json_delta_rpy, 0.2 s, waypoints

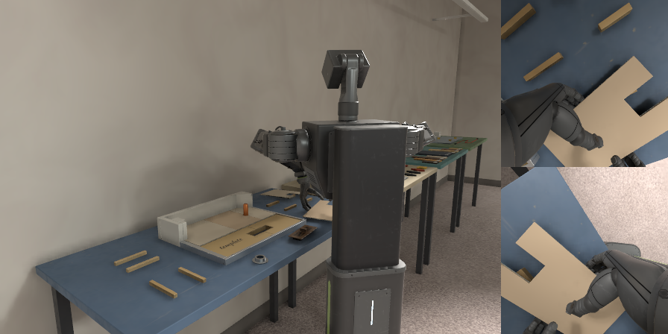R 451 -130 22, 47 64 -61, -37 -48 -80, 62, tips 13 3 105, 17 77 105, 3 77 106, -10 78 102, -23 78 91. L 506 -57 22, -49 -63 -61, -36 -49 79, 63, tips 13 -2 105, 17 -77 105, 3 -77 105, -10 -78 102, -23 -78 91. Base. Camera -1069 489 527, 97 -14 -19, -15 -99 -2

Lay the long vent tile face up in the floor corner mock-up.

{"right": {"position": {"x": 0.8, "y": 0.1, "z": 24.0}, "rotation": {"roll": 0.3, "pitch": -0.3, "yaw": 0.0}, "grip": 0.78, "thumb": {"thumb_x": 0.1, "thumb_y": -0.4, "thumb_z": 0.2}, "index": {"index_x": 1.0, "index_y": 0.0, "index_z": 0.1}, "middle": {"middle_x": 0.0, "middle_y": 2.1, "middle_z": -0.1}, "ring": {"ring_x": 0.0, "ring_y": -0.7, "ring_z": -0.2}, "little": {"little_x": -0.1, "little_y": 0.8, "little_z": 0.0}}, "left": {"position": {"x": -0.3, "y": -2.1, "z": 24.0}, "rotation": {"roll": -0.5, "pitch": 0.4, "yaw": 0.1}, "grip": 0.79, "thumb": {"thumb_x": 0.1, "thumb_y": 0.1, "thumb_z": 0.0}, "index": {"index_x": -0.2, "index_y": 0.3, "index_z": 0.0}, "middle": {"middle_x": -0.1, "middle_y": -2.8, "middle_z": 0.0}, "ring": {"ring_x": 0.0, "ring_y": 0.5, "ring_z": -1.0}, "little": {"little_x": -0.2, "little_y": -0.1, "little_z": -0.1}}}
